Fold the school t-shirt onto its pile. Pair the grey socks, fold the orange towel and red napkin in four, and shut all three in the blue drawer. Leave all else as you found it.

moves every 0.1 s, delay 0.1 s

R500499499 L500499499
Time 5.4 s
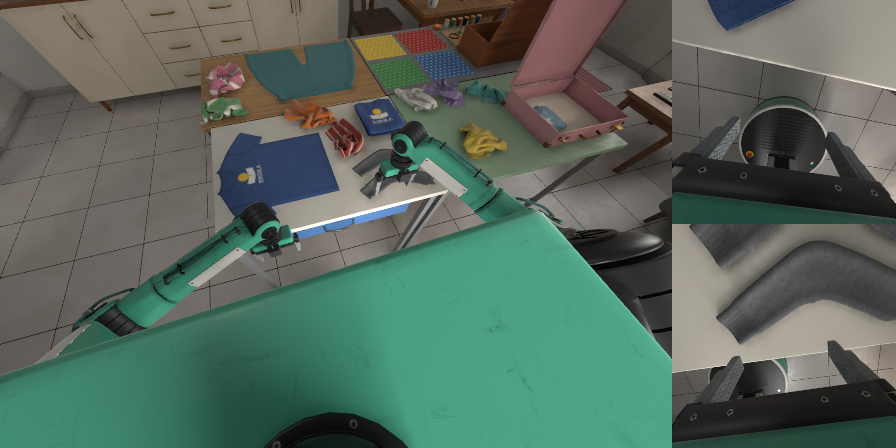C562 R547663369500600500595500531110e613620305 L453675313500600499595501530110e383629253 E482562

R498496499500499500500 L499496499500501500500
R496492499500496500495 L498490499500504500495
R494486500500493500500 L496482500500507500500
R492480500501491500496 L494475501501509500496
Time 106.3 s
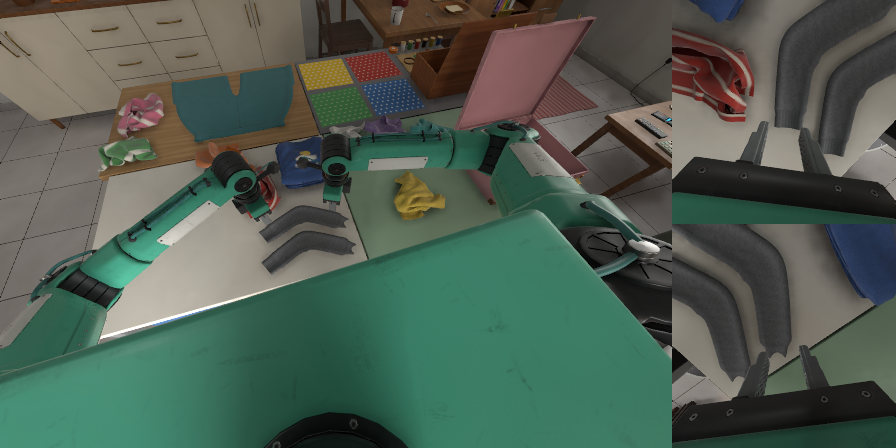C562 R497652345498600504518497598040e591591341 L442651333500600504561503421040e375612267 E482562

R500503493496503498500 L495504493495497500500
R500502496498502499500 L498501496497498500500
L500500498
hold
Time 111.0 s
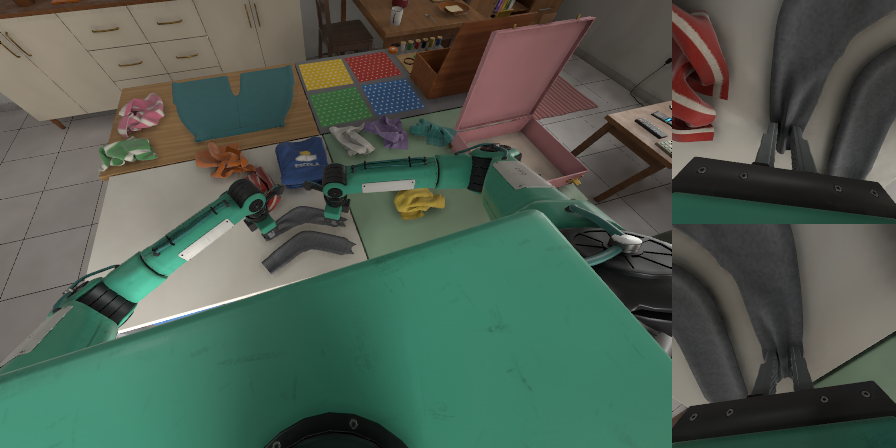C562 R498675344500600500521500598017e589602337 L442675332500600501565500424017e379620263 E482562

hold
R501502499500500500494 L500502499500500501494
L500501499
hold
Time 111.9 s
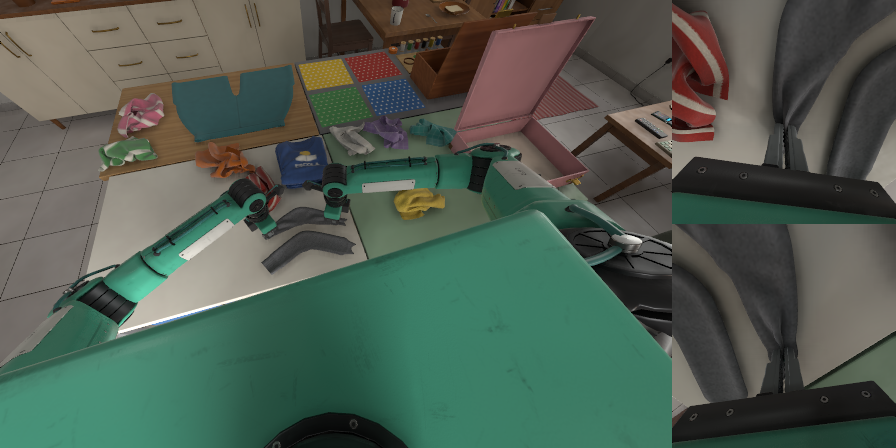C562 R498675344499600500521500598004e589602337 L442675332500600501565501424004e379620263 E482562

hold
L500502499
hold
R500501499
hold
R501502499
hold
hold
hold
hold
hold
hold
hold
hold
R500501499
hold
R501502499
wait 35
R501499499 L500499499
R501495499 L500495499
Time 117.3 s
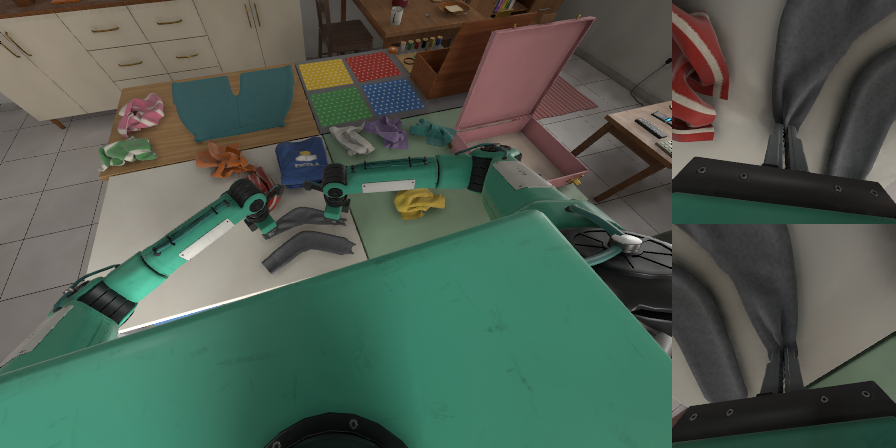C562 R498675344500600500521500598004e589601337 L442675331500600500565500424004e379620263 E482562

R500491499 L500491499
R500487498 L500487498500499500500
R500483497500500499500 L500483497
R501480496 L500480496
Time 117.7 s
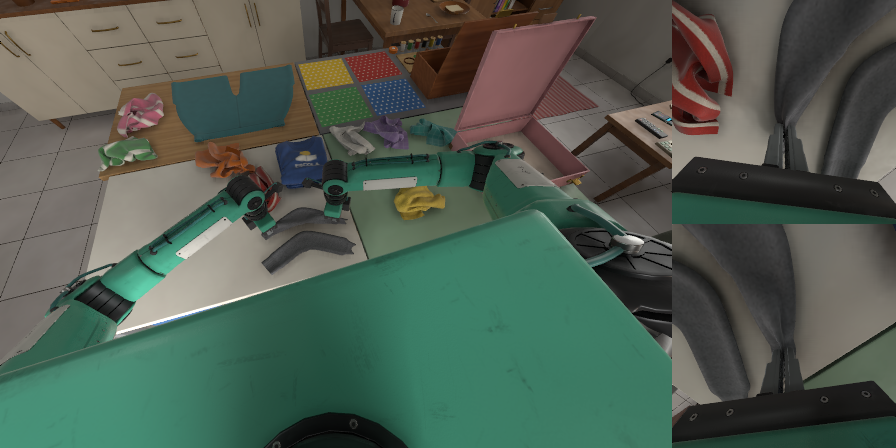C562 R498671343500600500521500598004e590600337 L442671331500600500565500424004e378619263 E482562

R501480494 L501480494
R501482492 L502481492499499500500
R501484490 L503484488
R502486488500499500500 L503487485
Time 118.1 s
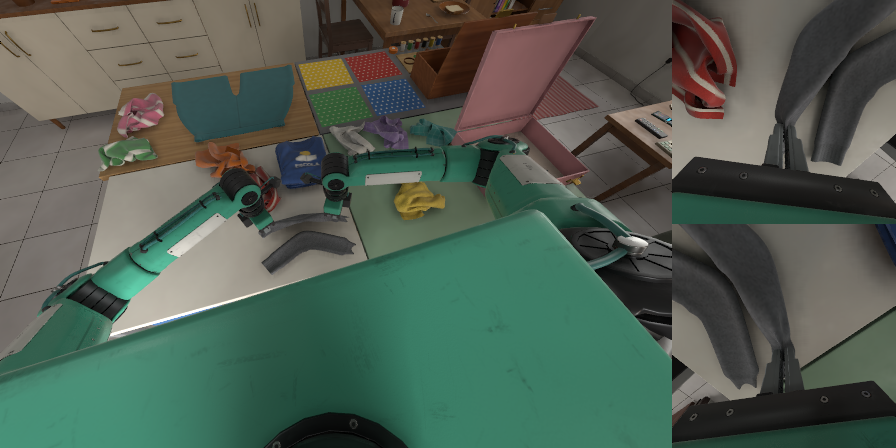C562 R499662340500600500521500598004e591597338 L443661327500600500566500425004e376617263 E482562

R503491485 L504491483
R504496483500499500500 L505496482500499500500
R504502482 L504502481
R503506483500499500500 L504506481500499500500
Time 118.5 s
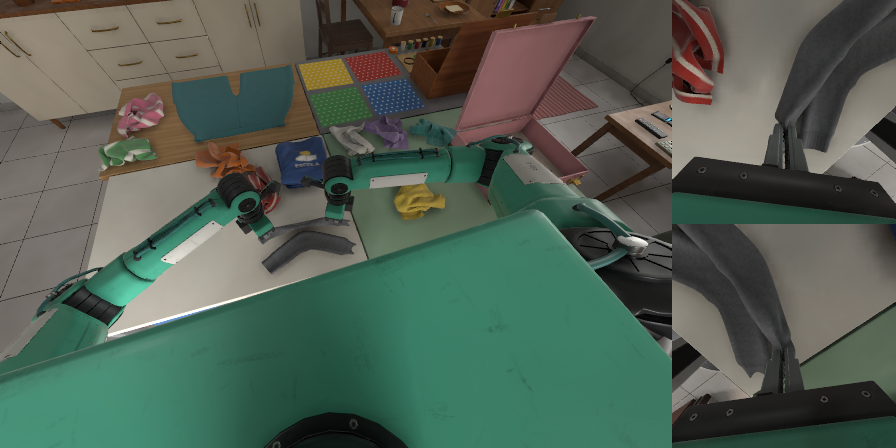C562 R500660333500600500520500598004e593598338 L444660320500600500567500425004e375618260 E482562

R503509484 L504509482
R504510484499499500500 L504510483
R503510484 L504510483500499500500
R503511485500499500500 L504510483
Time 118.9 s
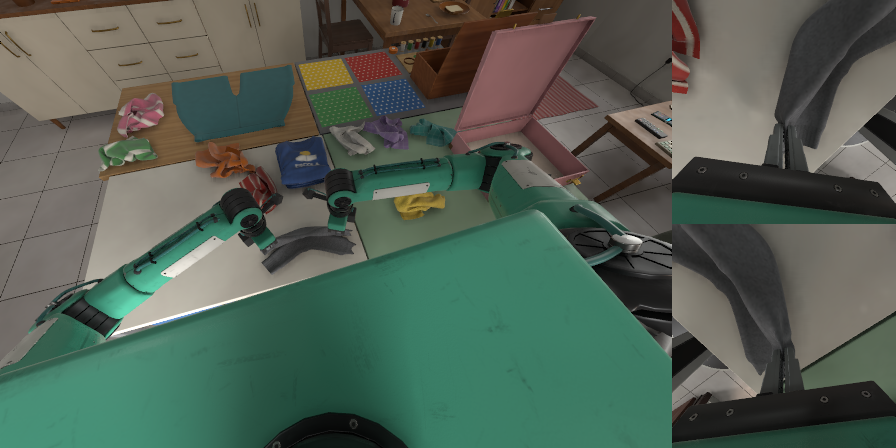C562 R502664327500600499519500598004e594601336 L446664313500600500567500426004e374621255 E482562

R503512485e500504498 L504511484500499500500
R503512486500499500500e500504498 L504512484
R502510489 L503511487
R502508490500499500500 L503509489
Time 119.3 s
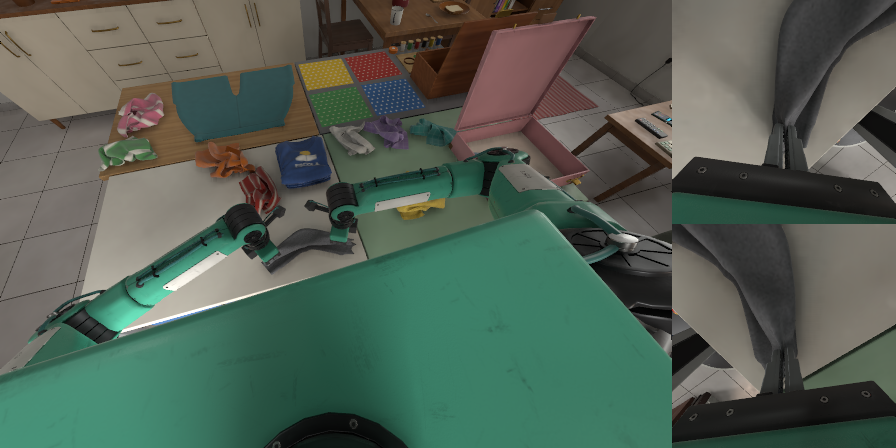C562 R503669322500600500517500599004e594602335 L448669307500600500568500427004e374622251 E482562

R502506492 L502506492500499500500
R501505494 L501505495
L501503497
hold
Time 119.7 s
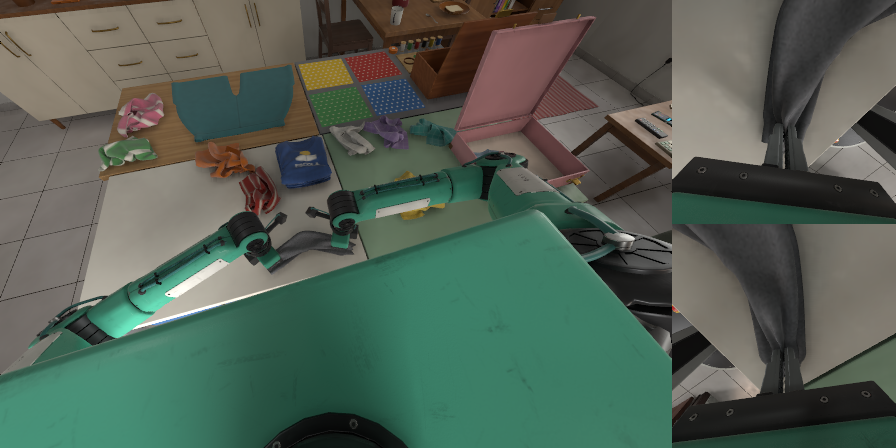C562 R503672319500600500517500599004e594604333 L448672304500600500569500427004e374624249 E482562

L500499499
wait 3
R501500499
R501500500
hold
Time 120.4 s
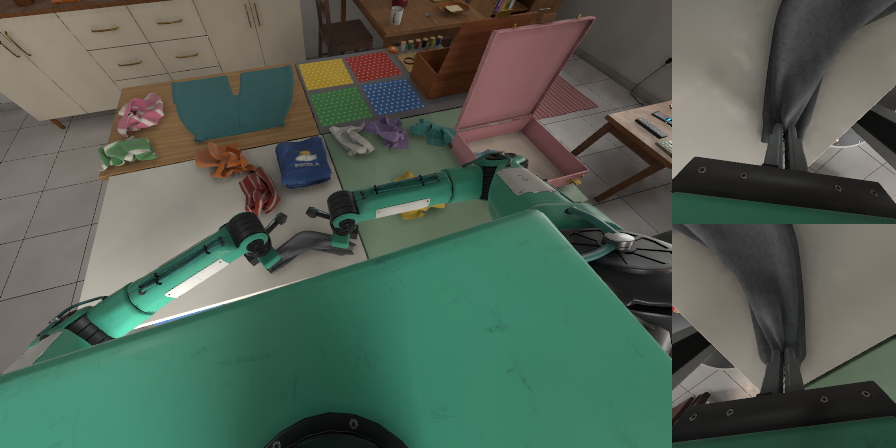C562 R503672319500600500517500599004e594604333 L448672304500600500569500427004e374624249 E482562

hold
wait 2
R500500499500500500536 L500500499500500500536
hold
hold
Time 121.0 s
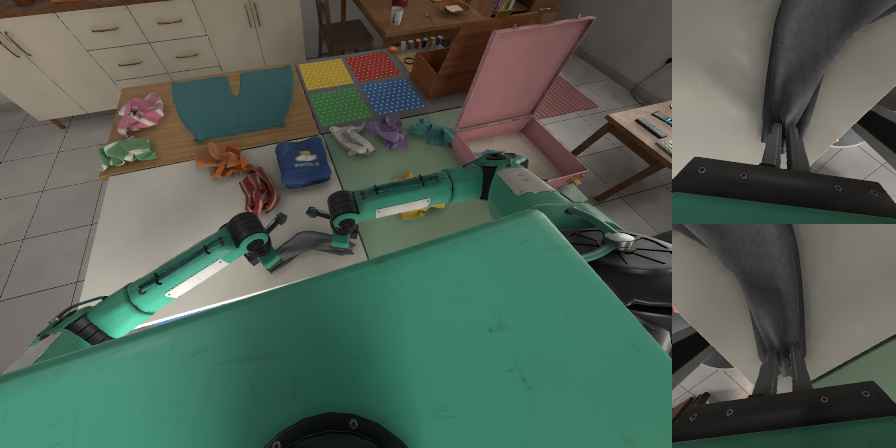C562 R503672319500600500517500599027e594604333 L448672304500600500569500427018e374624249 E482562

R500499499
hold
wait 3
R500494499 L500495499
R500489499 L500489499
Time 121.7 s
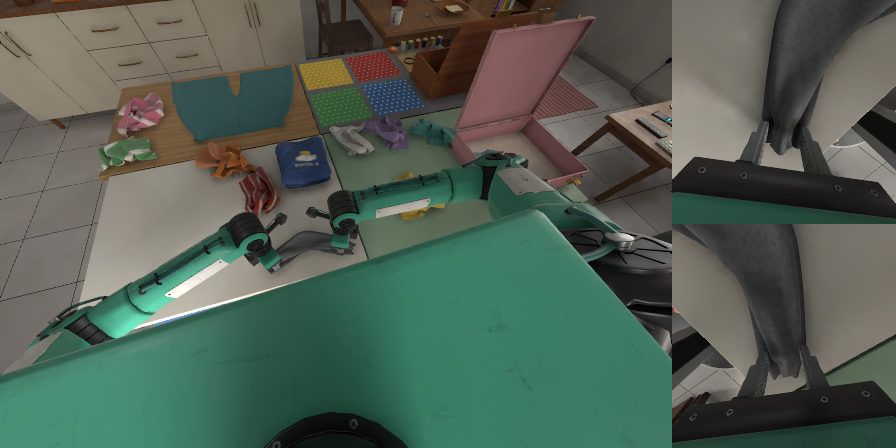C562 R503672319500600500517500599040e594604333 L448672304500600500569500427040e374624249 E482562

R500483499501500500500 L500484499
R500479499501501500503 L499480499501500500503
R499479499500503500500 L496474499
R497481500500505500503 L493470499500499500500
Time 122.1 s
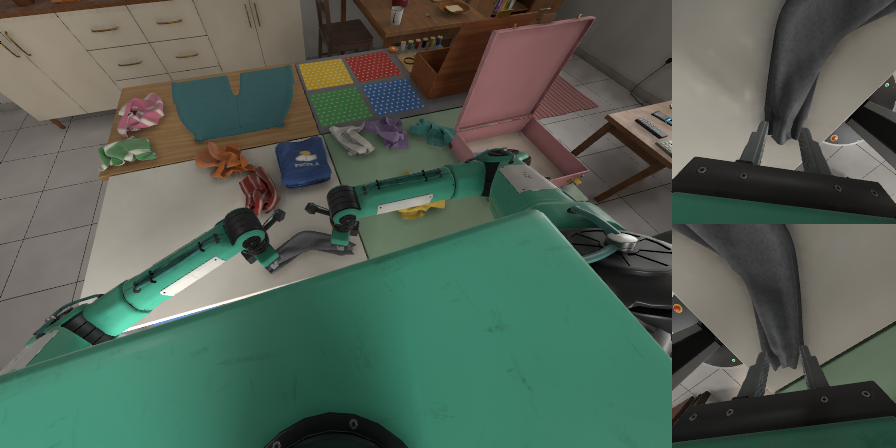C562 R503665319500600500517500599042e594602334 L448665304500600500569500427043e374622250 E482562

R492485501500509500500 L487471500500497500500
R488489503500513500500 L481474502500497500500e483480502
R486492503500515500500 L477478503500497500500e480477500
R485494503500515500500 L477482503500497500500
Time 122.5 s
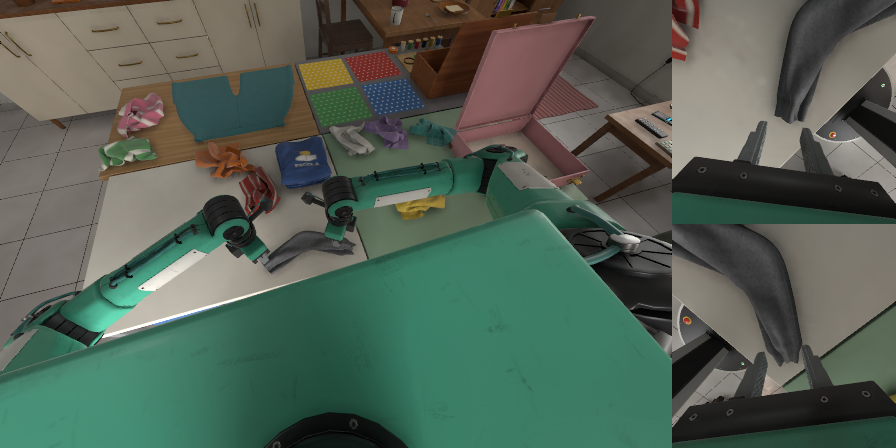C562 R500659320500600500530500595045e591602336 L442653305500600501571500429043e368617251 E482562

R486496502500515500500 L477484503500497500500
R486496502500516500503 L476484504500496500503
R486498502501516500500 L476484504500496500500
R485499502501515500503 L475484504500497500500
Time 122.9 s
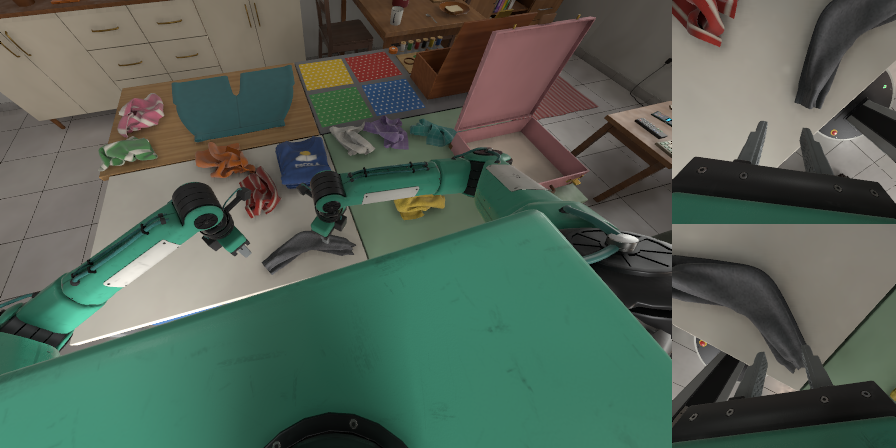C562 R493657322501600500555500584048e583606337 L430645307500600501575500434046e360608247 E482562

R485499502500515500500 L474484505500497500500
R485499501500515501500 L473484506500496500500
R485500500500515501500 L473484507500496500500
R486500500500515500500e484505500 L472485507500497500503
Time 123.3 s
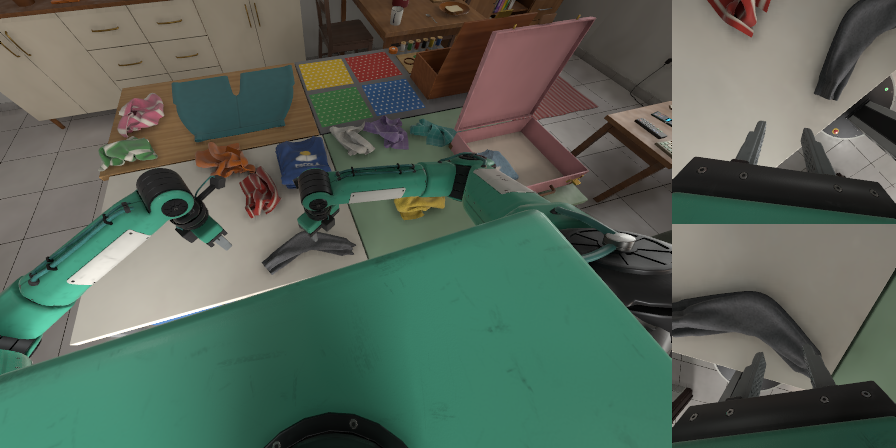C562 R487657323500600500571500571049e578609336 L420639309501600501578500438046e356603244 E482562

R485500500500515500500 L471485508500497501500
R485501500501515500503 L471486508500496501500
R485502499501515501500 L471488508500496500500
R486503499500514501500 L471488509500497500500
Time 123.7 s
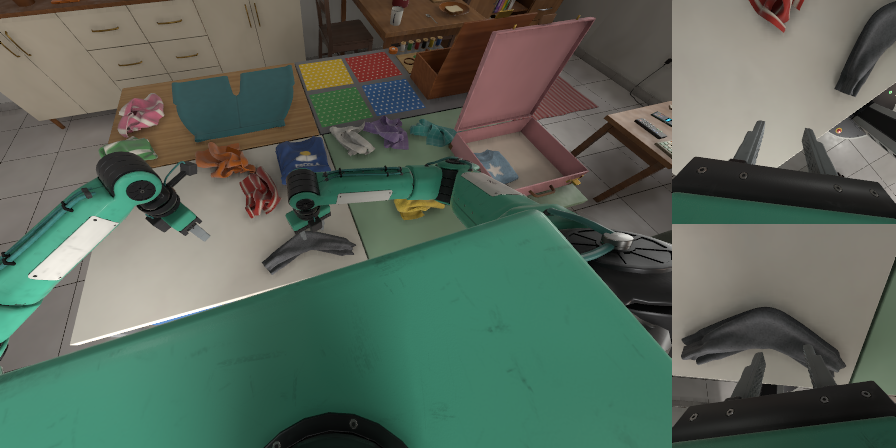C562 R479657323501600500587499550052e570613335 L406632313501600500582500442049e351596239 E482562

R489503499500512500500 L474490508500497500500
R490502499500510500500 L479492507
R493501499500508500500 L485495505500499501500
R496501499500505500500 L490496503500499501500
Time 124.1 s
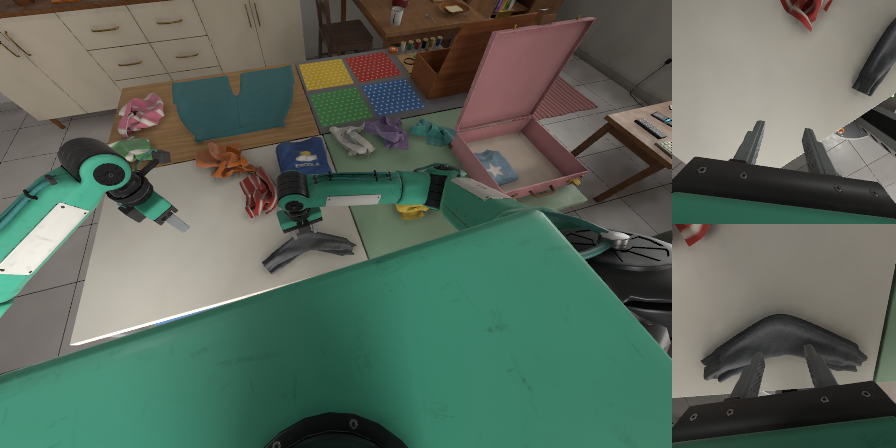C562 R474659323501600500594499535052e566615334 L395629316501600500584499445049e349593238 E482562

R499501499501502501500 L495497501
L500498500
R501499500500500500500
R501499500
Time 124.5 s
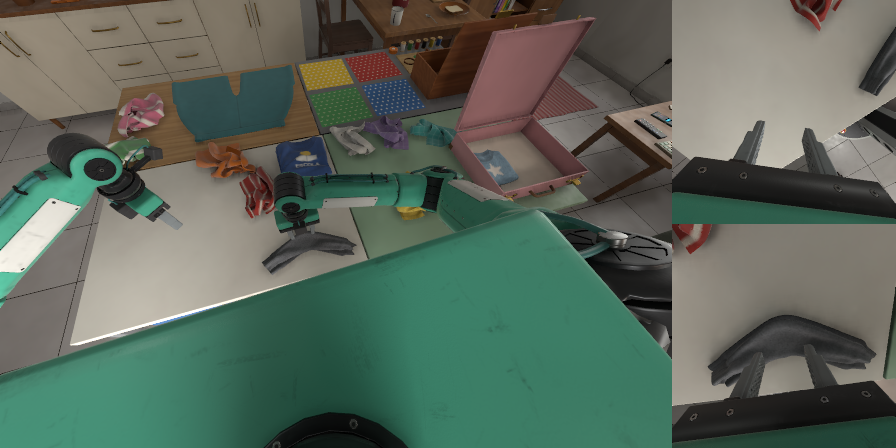C562 R473659323500600501595500531052e564616333 L392628317500600500584500446049e349592238 E482562

hold
hold
hold
R502499499 L503499499
hold
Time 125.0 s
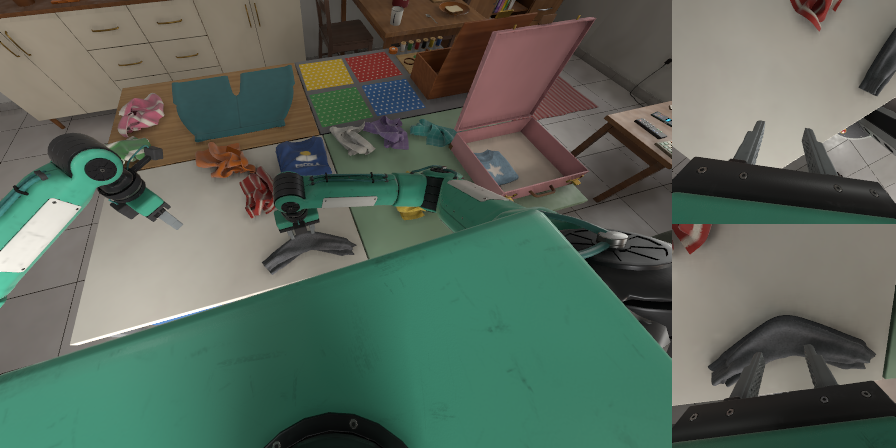C562 R473659323500600500595499531052e564616333 L392628317500600500584500446049e349592238 E482562

hold
L501499500
hold
R502502500
R502505500
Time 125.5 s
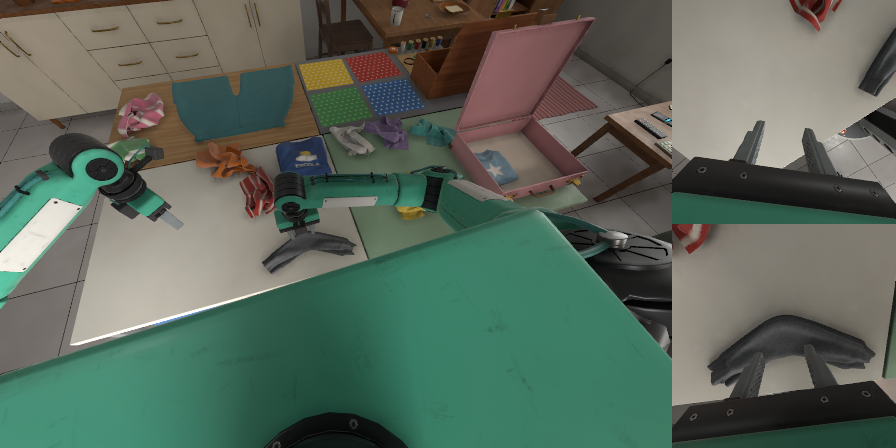C562 R473659323500600500595500531052e565616333 L393628317500600500584500446049e349592238 E482562

R502509499
R502514499
R503517499500501501500
R503517499
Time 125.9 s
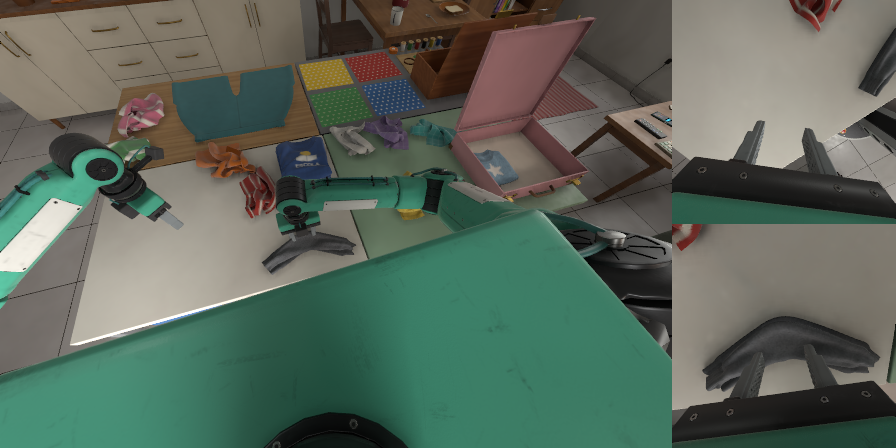C562 R473665323500600500595500531052e566618331 L393628317500600500584500446049e349592238 E482562

R502515499
R502511500
R502507499
R501502499
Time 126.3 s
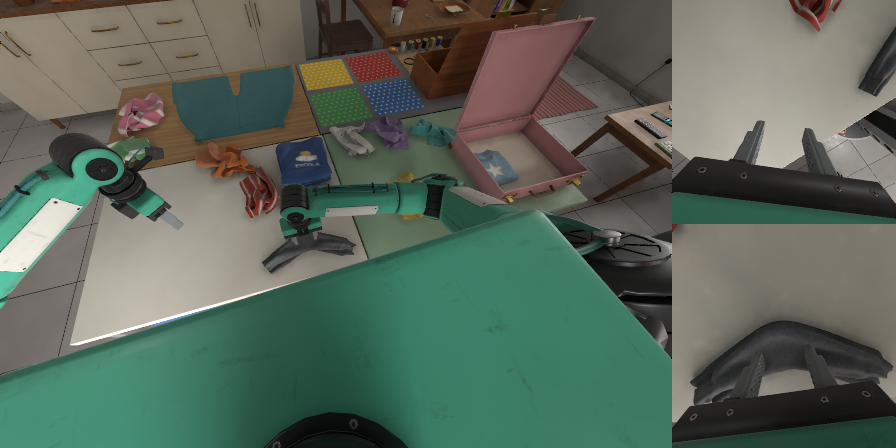C562 R474670323500600500595500530052e567620330 L393628318500600500584500446049e349592238 E482562

hold
hold
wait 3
R501501499
R501502499
